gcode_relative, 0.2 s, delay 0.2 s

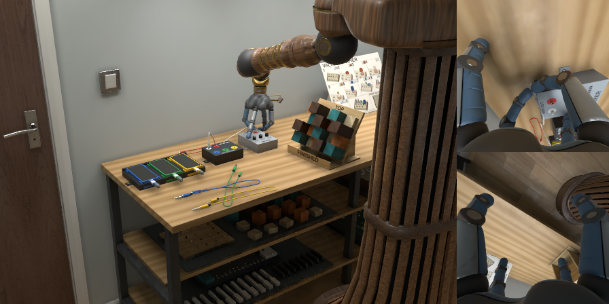R 411 -497 283, 0 0 -100, 0 100 0, 195, tips 0 -110 179, 109 0 179, 0 109 179, -109 0 179. L 810 159 30, -11 10 -99, -68 -73 0, 3, tips 0 9 162, 117 -1 176, 1 -13 163, -132 0 169. Base. Camera -1331 1166 938, 85 -34 -39, -38 -93 -1

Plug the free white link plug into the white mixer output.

T2 G91 G1 X-1.8 Y1.8 Z-1.7 A0.0 B0.0 C0.0 S0.0
T2 M100 (thumb) 0.0 8.0 6.2
T2 M100 (middle) 0.2 -10.0 10.1
T2 M100 (ring) 1.3 0.0 1.1
M100 (base) 0.1 -0.1 -0.1
